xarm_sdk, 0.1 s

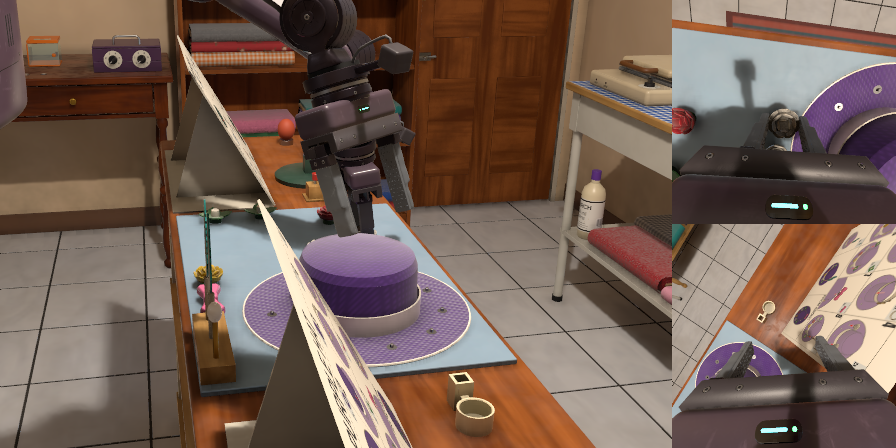R 551 -99 242, 30 -24 -92, -62 -78 0, 89. L 551 326 53, 14 3 -99, 26 -97 0, 41. Base. Camera 517 -929 546, -1 93 -36, 100 2 2
right.set_servo_cartesian([551.0, -99.4, 242.3, -179.8, -22.7, -38.5])
right.set_gripper_position(691)
left.set_servo_cartesian([551.2, 326.1, 52.6, 179.8, -8.1, 15.2])
left.set_gripper_position(319)
base.move(0.0, 0.0, 0.0)

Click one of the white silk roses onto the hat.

right.set_servo_cartesian([551.3, -99.8, 242.1, -179.8, -22.6, -38.5])
left.set_servo_cartesian([570.7, 292.7, 65.3, 180.1, -7.8, 20.6])
left.set_gripper_position(237)
base.move(0.1, 0.2, 0.0)
